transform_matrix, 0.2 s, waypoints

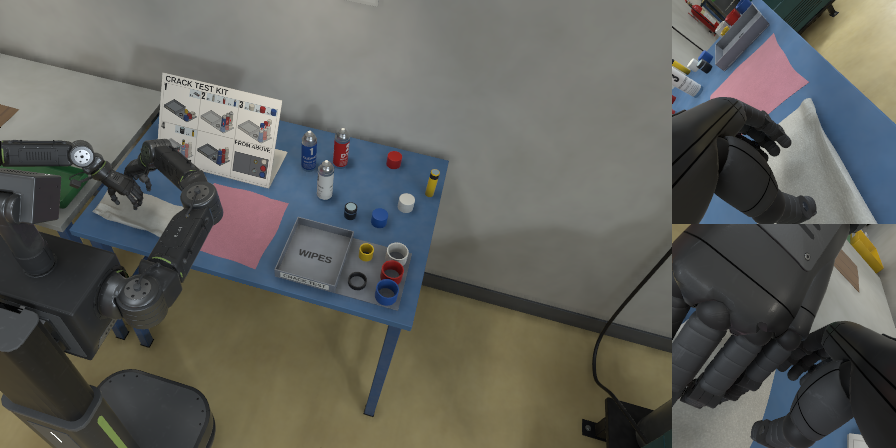R 554 121 82, 0 0 -100, 8 100 0, 48, tips 13 9 104, 18 70 105, 3 70 105, -10 70 102, -23 72 92. L 473 122 80, 0 0 -100, -6 100 0, 48, tips 13 -9 104, 18 -69 105, 3 -70 105, -10 -70 102, -23 -71 92. Base. Camera -410 -730 1356, 62 13 -78, 28 -96 6
right matrix: -0.997 0.079 0.003 0.554 0.079 0.997 0.000 0.121 -0.003 0.000 -1.000 0.082; gripper: 0.048; thumb: 0.013 0.009 0.104; index: 0.018 0.070 0.105; middle: 0.003 0.070 0.105; ring: -0.010 0.070 0.102; little: -0.023 0.072 0.092
left matrix: -0.998 -0.061 0.002 0.473 -0.061 0.998 -0.004 0.122 -0.002 -0.004 -1.000 0.080; gripper: 0.048; thumb: 0.013 -0.009 0.104; index: 0.018 -0.069 0.105; middle: 0.003 -0.070 0.105; ring: -0.010 -0.070 0.102; little: -0.023 -0.071 0.092
base: 0.000 0.000 0.000

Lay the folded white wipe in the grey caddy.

right matrix: -0.997 0.083 0.001 0.548 0.083 0.997 -0.004 0.121 -0.001 -0.004 -1.000 0.020
left matrix: -0.998 -0.068 0.005 0.468 -0.068 0.998 -0.001 0.124 -0.005 -0.001 -1.000 0.020; index: 0.018 -0.070 0.105
base: 0.000 0.001 0.000
